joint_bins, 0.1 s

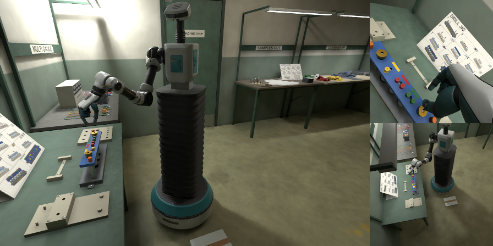R joints 35 -1 88 -19 -89 25, 586 -273 209, 1 0 -100, 86 -50 1, 12, tips 15 28 124, 15 65 126, 6 44 74, -10 40 66, -22 39 60. Torso joints 459. Base. Camera 1258 470 555, -87 -31 -38, -33 94 0

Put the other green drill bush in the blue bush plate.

128 128 129 128 127 128 33 128 128 128 128 128 128 128 128 128 128 128 128 128 128 128 128 128 128 128
